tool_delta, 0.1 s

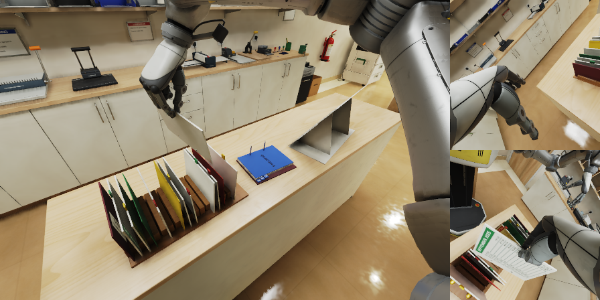R -125 209 424, 2 97 25, -69 20 -70, 0, tips 18 45 133, 18 58 136, 7 49 68, -11 46 60. L -572 209 158, 0 100 0, 25 0 -97, 104, tips 9 10 133, 25 -112 135, 6 -113 135, -11 -113 131. Base. Head -14 38. Camera 587, 0 62 79, 100 0 0

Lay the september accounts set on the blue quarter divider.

R527444523518486483501t505539476i509459473m500500500r500499500 L501500500500500500500 B500500500
